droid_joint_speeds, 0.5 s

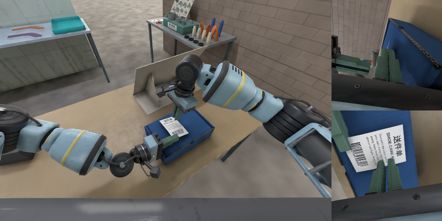R joints 92 19 -68 90 78 -99 -55, 493 -43 954, -8 13 -99, 85 53 1, 6. L joints 98 32 -124 122 -50 -45 30, 408 -37 924, 52 -85 -14, -9 11 -99, 0. Torso joints 452. Base. Head 0 49. Camera 164 1 1364, 66 0 -75, 0 -100 0

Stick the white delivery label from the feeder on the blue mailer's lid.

[-0.11, -0.03, -0.08, -0.03, -0.12, 0.11, -0.01, 0.93, -0.03, 0.00, 0.00, -0.02, -0.03, 0.00, 0.01, 1.00, 0.000, 0.000, 0.000, 0.000, 0.00, 0.00]
